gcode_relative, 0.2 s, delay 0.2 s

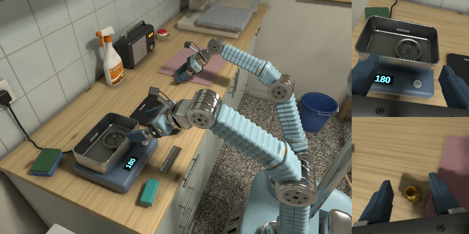R 665 -238 939, 69 27 -67, 37 -93 1, 56. L 570 247 1079, 83 -1 -56, -1 -100 0, 94. Camera 263 677 1576, 31 -68 -67, -91 -41 -1

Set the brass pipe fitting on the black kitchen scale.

T1 G91 G1 X0.0 Y0.3 Z-0.2
T2 G91 G1 X0.0 Y-0.1 Z0.0
